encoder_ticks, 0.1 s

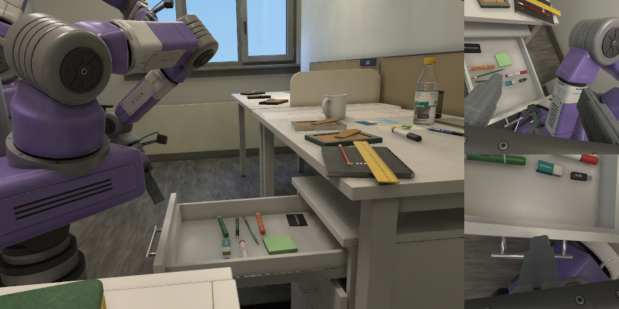R joints -7 81 32 118 86 -80 146, 294 -13 143, 16 -45 -88, -49 -81 33, 0. L joints -5 21 -7 94 37 76 100, 441 65 540, -10 -80 -59, -89 -19 41, 94. Torso joints 104. Camera -202 -703 466, 74 63 -25, 64 -77 -4
1970,2975,2407,3396,3027,1138,3715,0,1993,2291,1968,3119,2468,2918,3185,94,104

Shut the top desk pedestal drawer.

1908,3070,2420,3279,3089,1125,3738,0,1993,2291,1968,3119,2469,2918,3184,94,104
